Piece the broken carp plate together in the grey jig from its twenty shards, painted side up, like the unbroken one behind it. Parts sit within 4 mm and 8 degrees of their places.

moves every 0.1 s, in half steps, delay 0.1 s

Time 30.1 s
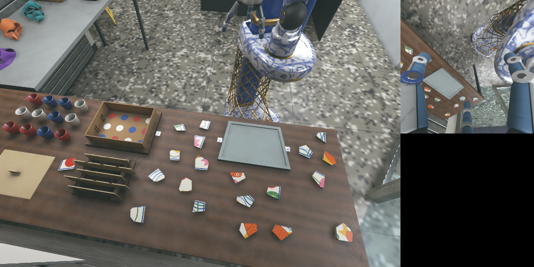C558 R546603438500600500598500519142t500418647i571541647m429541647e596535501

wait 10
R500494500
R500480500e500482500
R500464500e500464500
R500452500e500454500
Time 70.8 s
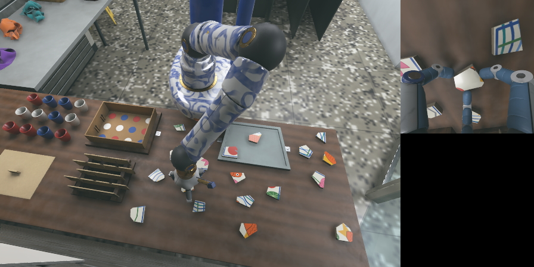C558 R491683306500600500421500439052t500466635i529517635m471517635e534561341

R499480502502478501500
R499482502502482501500
R500488500500490500500
hold
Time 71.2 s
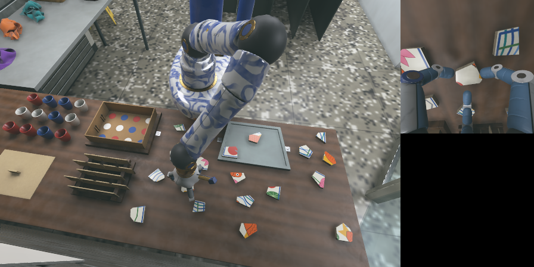C558 R491679306500600500430500428053t500466635i530517635m471517635e534558343

R500500500
hold
hold
hold
R500512500
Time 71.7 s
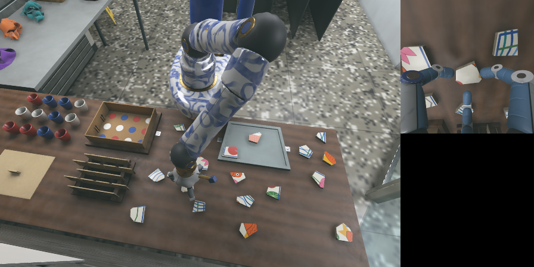C558 R491679306500600500431500428053t500466635i530517635m471517635e534558343

R500526500e503520488
R500530500
R499526502
R499514502
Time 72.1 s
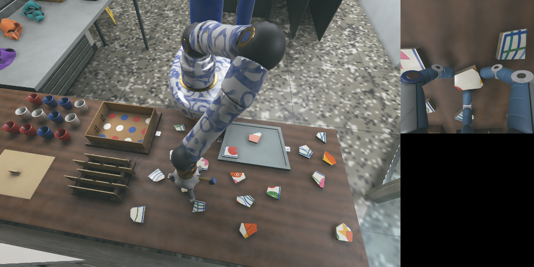C558 R491685306500600500430500428053t500466635i530517635m471517635e533561340

hold
hold
Rt500503497i497499497m502499497
Rt500506497i495498497m504497497
Rt500505498
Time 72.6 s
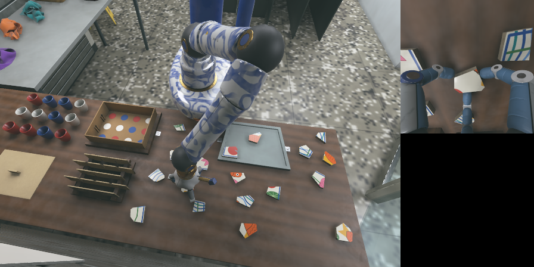C558 R491685306500600500431500428048t500468633i528516633m472516633e533562340

Ri496498500m504498500
Rt500501501i496497498m505498498
Rt500505498i491494495m510494495
Rt500509496i486492492m514492492
Ri487493493m513493493
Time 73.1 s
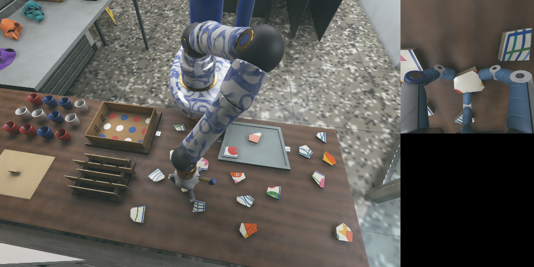C558 R491685306500600500431500428043t500470633i526514632m474515632e533562340

Ri488495495m512493494
hold
hold
R504480502500498500500
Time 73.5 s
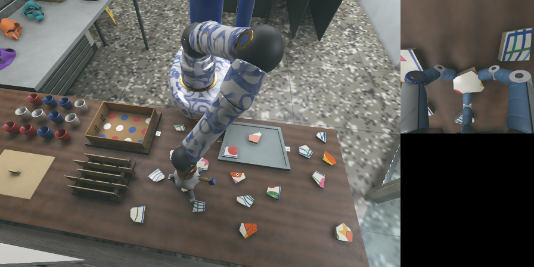C558 R491685306500600500431500428043t500470633i525514632m474515632e533562340

R512462508500492500500
R533456524500480500500
R554460540502466501500
R569472551502454501500
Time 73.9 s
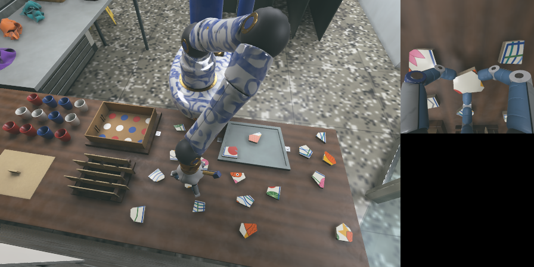C558 R499677312500600500445500417043t500470633i525514632m474515632e537553347

R576482556502446501500e528458554
R579492558503440499500e524464553
R577496557503438499500e520468548
R577498557503438499500
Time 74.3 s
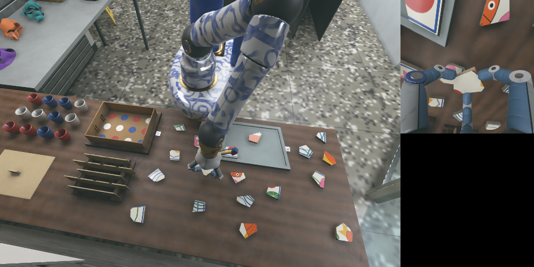C558 R514675323500600500479500402043t500470633i525514632m474515632e541545359

R576498556503438499500
R576500556503438499500
R577502557502440501500
R579502558500442500500t500510496i490495496m511491494
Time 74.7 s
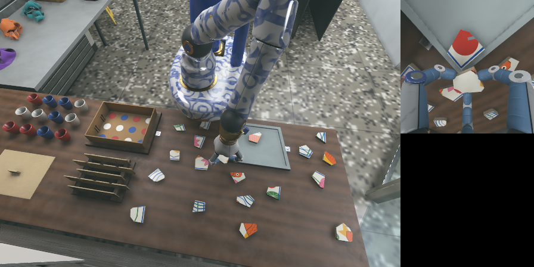C558 R532675336499600500529500404043t500470633i525514632m475515632e544540368

R579502558501444498500e523490546
R571504552503452499500e526496540
R561506545502464501500e523500532
R545510531500476500500e516504518
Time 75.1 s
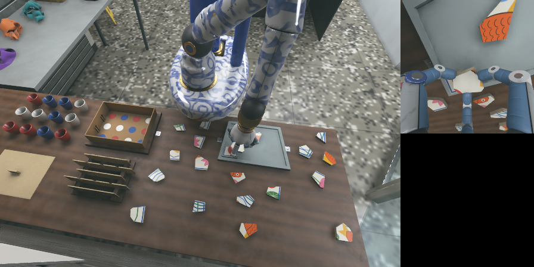C558 R546676347499600500558501418043t500470634i525514632m474515632e549538376

R528514521501488498500e511508505
hold
R504502502
hold
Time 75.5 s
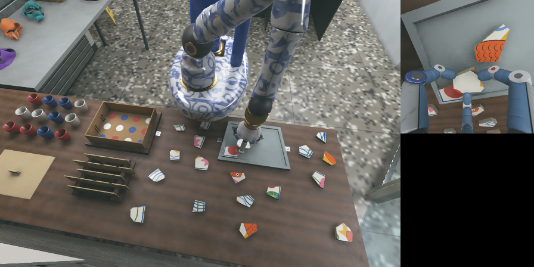C558 R549678349499600500560501420043t500470634i524514632m474515632e551539377

R500500500
Rt500510494m511491494
hold
hold
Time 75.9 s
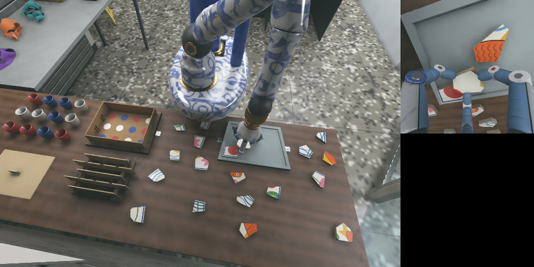C558 R549678349499600500560501420043t500470633i524514632m474515632e551539377

R501500498503500503500
R502502496506502507500
R499504497505504509500
R498506499
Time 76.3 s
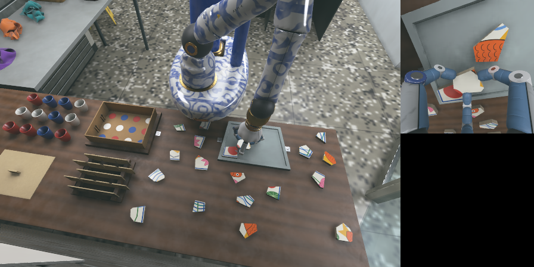C558 R549679348495600503559505419043t500470633i524514632m474515632e555542379

R498506499501500503500
R500508500
R500508500
R498508499
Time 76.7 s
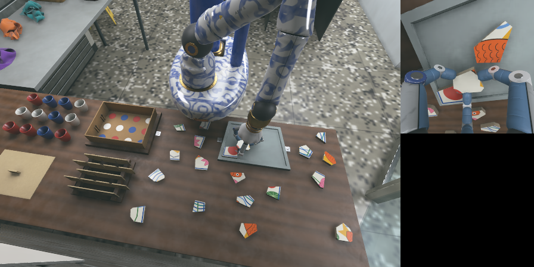C558 R548681348494600504559507419043t500470633i524514632m474515632e556544379

R498508499t500511494i491495497m510490494
R500510500
R500508500
hold
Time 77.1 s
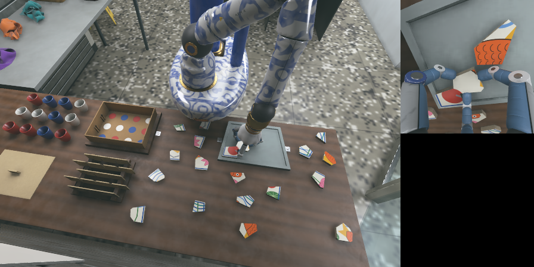C558 R548682348494600504559507419043t500470633i524514632m474514632e557545377

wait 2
Rt500506497i496497498m505495497
Rt500501500i499500500m501500500
Rt500499500i501500500m499500500
Rt500498500i501501500m499501500
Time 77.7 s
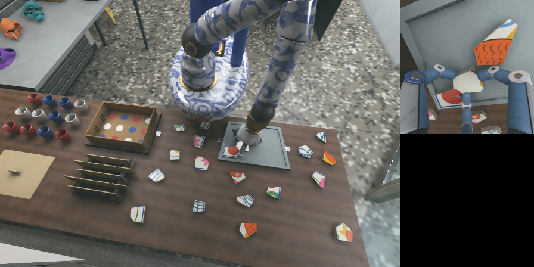C558 R548682348494600504559506419046t500468634i525515633m472515633e557545377

Rt500497500i502501500m498501501
Rt500497500i503502500m498501502
Rt500497501i503502502m497502504
Rt500499501i503502503m499501502
Ri502501502
hold
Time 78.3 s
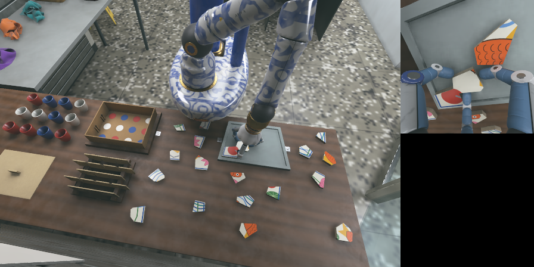C558 R548682348494600504559506419052t500465635i528516634m470517636e556545377

Ri502501501
hold
R500500500
Ri503501502
hold
Ri503502502
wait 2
R500482500t500502500i499500500m502500500
R503464499t500505498i496497498m505497498
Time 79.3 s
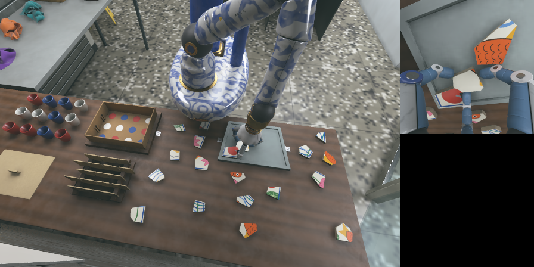C558 R548681348494600504559506419053t500466635i529517635m470517636e556544378

R519466497500498500500t500508497i491494495m509495496
R537480495500494500500t500508497i489493495m511494495
R567490488500490500500t500497500i503502500m497502499
R588494485498486499500m494504501e536522536
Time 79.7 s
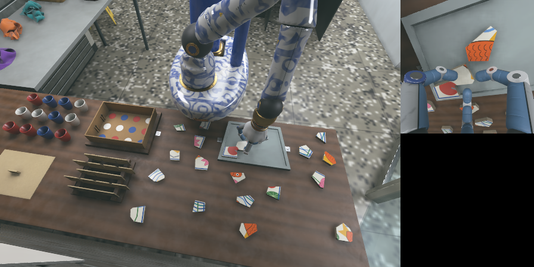C558 R558675346494600504563506422039t500471632i523513632m477513632e558543385

R605498481499482497500e542532534
R614500481499480497500t500498501
R616500480499478497500
R618500481498476495500
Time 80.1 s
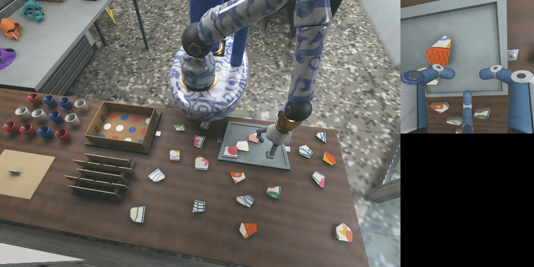C558 R582675342495600502574505433049t500467634i528516633m472516633e567550391

R619500479498476495500
R619502479498476495500e530548501
R616502480500476496500e530554496
R618502481500476496500e528558491
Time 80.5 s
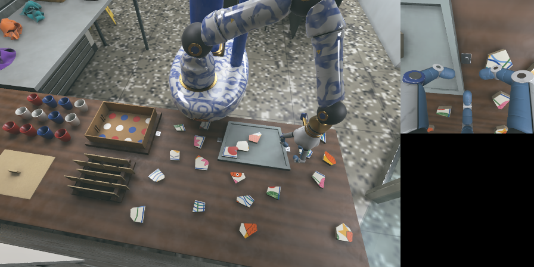C558 R603675339496600501583504445049t500467634i528516633m472516633e573560391

R616502480500478496500e526564481
R614506481501480494500e522570475
R602508482499484493500
R586510484500488496500
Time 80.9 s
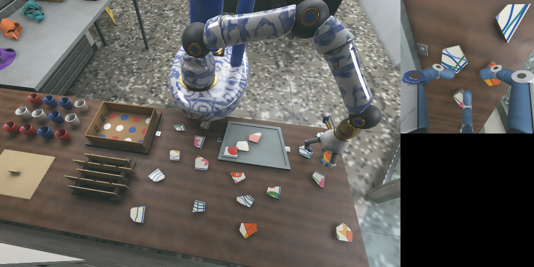C558 R627676335498600500590502457049t500467634i528516633m472516633e578575387

R558514489500492496500
R535518491
R515512496499498497500
hold
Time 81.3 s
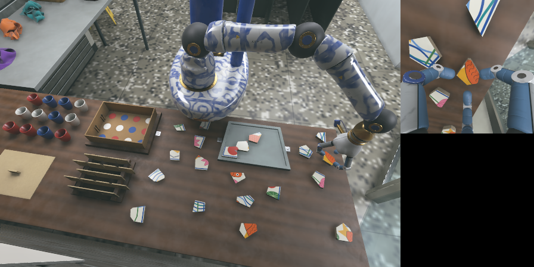C558 R635679333499600500592501461049t500467634i528516633m472516633e579585383

hold
hold
hold
R500512496
R499524493
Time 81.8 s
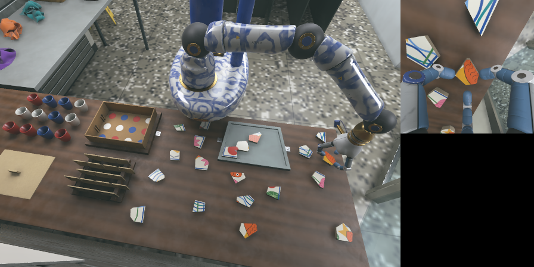C558 R635679333500600500592500461049t500467634i528516633m472516633e579585382

R500528496
R501522498
R498512499
R498504499
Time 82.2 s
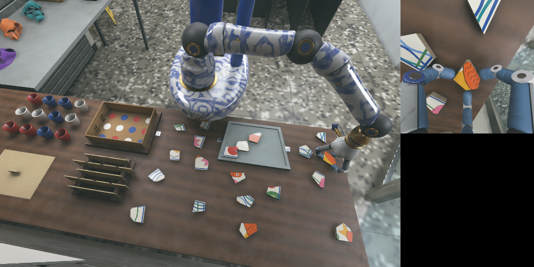C558 R636684332499600500592501461049t500467634i528516633m472516633e579589381

hold
hold
Rt500503499i497499500m502498500
Rt500505499i496497500m504497500
Rt500505499
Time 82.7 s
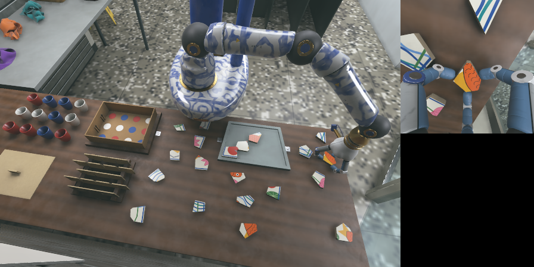C558 R635685332500600500592500461045t500469633i526515633m473515633e580589381

Ri495497499m505497499
Rt500499500i496498498m504498498
Rt500504498i491495495m509495495
Rt500508496i486493492m514493492
Rt500509495i486493492m514493492
